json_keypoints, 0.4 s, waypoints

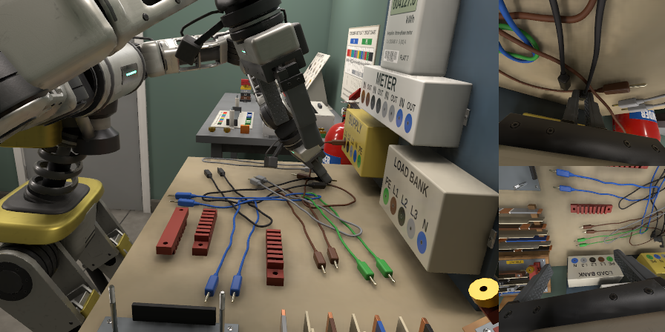R 386 -294 231, 42 7 -91, -18 98 0, 110. L 538 94 20, 62 15 -77, -23 97 0, 12. Base. Camera 306 -764 334, 5 95 -32, 100 -4 4
{"right": {"points": [336.5, -302.8, 340.3, 397.8, -357.9, 231.5, 374.9, -229.9, 231.5]}, "left": {"points": [463.2, 76.5, 111.9, 534.4, 109.7, 19.8, 541.8, 78.7, 19.8]}, "base": [0.0, 0.0, 0.000]}

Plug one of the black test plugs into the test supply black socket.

{"left": {"points": [450.3, 77.8, 137.9, 524.4, 104.1, 46.7, 528.7, 84.6, 46.7]}}
